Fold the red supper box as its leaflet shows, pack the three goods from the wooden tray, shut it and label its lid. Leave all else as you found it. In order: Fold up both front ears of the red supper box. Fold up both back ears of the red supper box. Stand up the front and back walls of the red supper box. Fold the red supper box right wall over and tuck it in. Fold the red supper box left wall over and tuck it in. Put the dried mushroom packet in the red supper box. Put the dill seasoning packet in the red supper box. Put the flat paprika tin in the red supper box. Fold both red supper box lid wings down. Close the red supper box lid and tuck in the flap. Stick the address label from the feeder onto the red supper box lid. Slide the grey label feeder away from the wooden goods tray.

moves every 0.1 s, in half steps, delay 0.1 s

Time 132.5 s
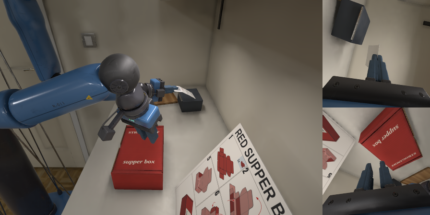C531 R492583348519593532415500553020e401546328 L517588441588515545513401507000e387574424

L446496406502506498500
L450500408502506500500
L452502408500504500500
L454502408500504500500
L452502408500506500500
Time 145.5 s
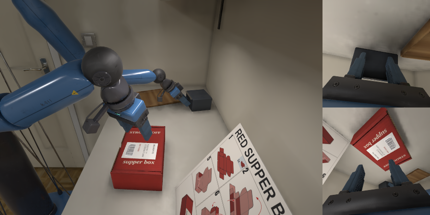C531 R483581351519593532415500553060e396551330 L536622470568572512483500599050e422564438

hold
L498494498
L478480492
L456464484
L452448474
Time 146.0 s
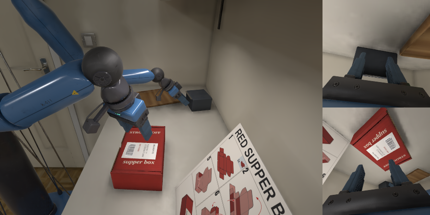C531 R483581351519593531415500553060e396551330 L533619468569572512483500599050e419565437

L458438464
L466434460
L468434460
L470434458
L470434458
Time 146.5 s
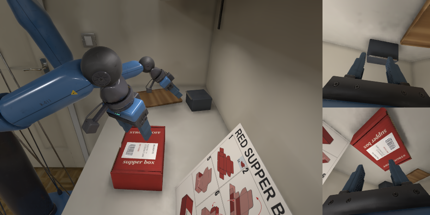C531 R483581351519593532415500553060e396551330 L522602459569572512483500599050e406570431

L472440462
L476448470
L486468482
L496488494
L500500500
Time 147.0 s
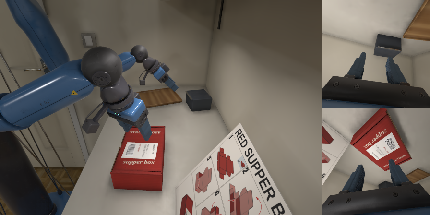C531 R483581351519593532415500553060e396551330 L516589451569572512483500599050e401572429

hold
hold
hold
hold
hold
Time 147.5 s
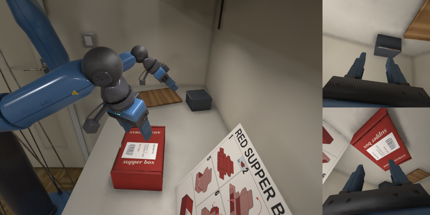C531 R483581351519593532415500553060e396551330 L516590451569572512483500599050e401572429

hold
hold
hold
hold
hold
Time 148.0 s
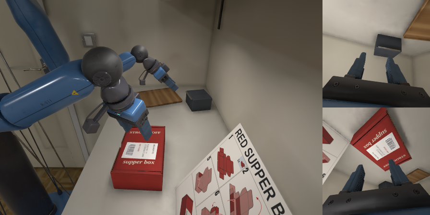C531 R483581351519593532415500553060e396551330 L517590451569572512483500599050e401572429

hold
hold
hold
hold
hold
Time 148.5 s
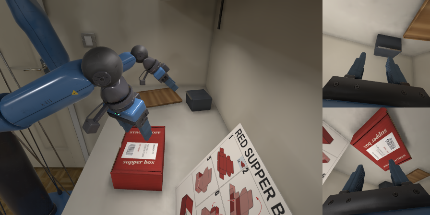C531 R483581351519593532415500553060e396551330 L516590451569572512483500599050e401572429

done
